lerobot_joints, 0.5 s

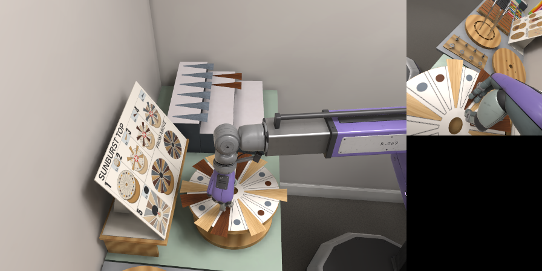R joints -9 90 139 11 -86 -71, 650 122 166, -7 -41 -91, 16 89 -42, 22, tips 15 29 122, 24 66 123, 6 66 123, -9 31 78, -18 32 70. Torso joints 691. Base. Camera 602 826 1109, 12 -71 -69, -99 -13 -4
{"j1.pos": -9.5, "j2.pos": 90.4, "j3.pos": 139.4, "j4.pos": 11.5, "j5.pos": -86.3, "j6.pos": -70.7, "grip.pos": 24, "thumb_x.pos": 15.2, "thumb_y.pos": 29.2, "thumb_z.pos": 122.1, "index_x.pos": 23.9, "index_y.pos": 65.7, "index_z.pos": 122.8, "middle_x.pos": 6.1, "middle_y.pos": 66.4, "middle_z.pos": 123.0, "ring_x.pos": -8.6, "ring_y.pos": 31.2, "ring_z.pos": 77.9, "little_x.pos": -18.4, "little_y.pos": 31.7, "little_z.pos": 69.9, "t1.pos": 691.1, "forward.pos": 0.0, "left.pos": 0.0, "turn_left.pos": 0.0}

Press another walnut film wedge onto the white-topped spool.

{"j1.pos": -9.9, "j2.pos": 89.6, "j3.pos": 139.4, "j4.pos": 11.2, "j5.pos": -85.5, "j6.pos": -70.5, "grip.pos": 24, "thumb_x.pos": 14.8, "thumb_y.pos": 28.8, "thumb_z.pos": 122.0, "index_x.pos": 24.1, "index_y.pos": 66.5, "index_z.pos": 123.1, "middle_x.pos": 6.3, "middle_y.pos": 66.7, "middle_z.pos": 122.7, "ring_x.pos": -8.6, "ring_y.pos": 31.2, "ring_z.pos": 77.7, "little_x.pos": -17.8, "little_y.pos": 31.2, "little_z.pos": 69.5, "t1.pos": 691.1, "forward.pos": 0.0, "left.pos": 0.0, "turn_left.pos": 0.0}
